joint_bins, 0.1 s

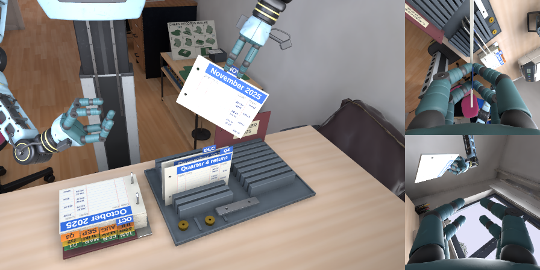R joints 34 19 -65 53 6 74 48, 489 14 1056, 16 83 53, 4 -54 84, 25, tips 18 -21 131, 19 21 131, -19 21 131, -19 -21 131. L joints 108 79 -107 98 -64 83 -14, 448 346 1132, 0 -40 -92, 86 -47 20, 0, tips 19 5 130, 19 -6 131, -19 -6 130, -19 6 131. Torso joints 832. Base. Camera 1111 73 1438, -77 23 -59, 25 97 6

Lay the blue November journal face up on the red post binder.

132 121 127 117 128 137 132 59 128 128 128 128 128 128 128 128 128 128 128 128 125 124 130 130 145 117 98 0 128 128 128 128 128 128 128 128 128 128 128 128 128 128 128 128
